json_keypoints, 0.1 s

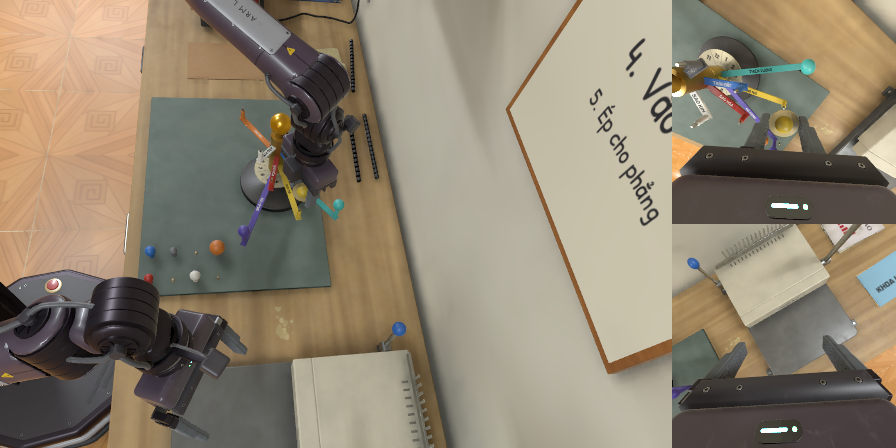R 596 -125 281, 47 -5 -88, -10 -99 0, 110. L 619 274 204, 0 0 -100, 74 -68 0, 41. Base. Camera 672 -252 984, 3 52 -85, 96 22 16
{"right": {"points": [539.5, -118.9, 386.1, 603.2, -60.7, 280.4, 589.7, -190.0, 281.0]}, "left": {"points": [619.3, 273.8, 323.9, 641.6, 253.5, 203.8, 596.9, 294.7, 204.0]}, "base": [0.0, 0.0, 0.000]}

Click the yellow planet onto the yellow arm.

{"right": {"points": [539.5, -118.9, 386.1, 603.3, -60.8, 280.4, 589.7, -190.1, 281.1]}, "left": {"points": [618.5, 273.2, 323.8, 635.7, 257.7, 203.7, 601.1, 289.5, 203.9]}, "base": [0.1, -0.1, 0.000]}
